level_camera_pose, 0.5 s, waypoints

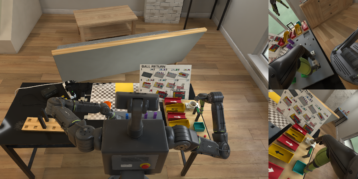R 493 1025 872, 0 100 -2, -5 2 100, 96, tips 15 -12 123, 21 106 124, 4 106 125, -13 107 122, -28 104 102. L -39 1186 758, 1 99 -16, -100 0 -5, 7, tips 15 -31 124, 15 -60 125, 7 -45 62, -11 -43 56, -22 -42 51. Base. Camera 1247, 3 71 70, 100 -5 0
R623756468500600498495502600096t500500500i500500500m500500500r500500500l500500500 L490797439501599484400500495007t500500500i500500500m500500500r500500500l500500500 B500500500

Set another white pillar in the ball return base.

L490796439501599484400500495000t502487496i502513496l501500500
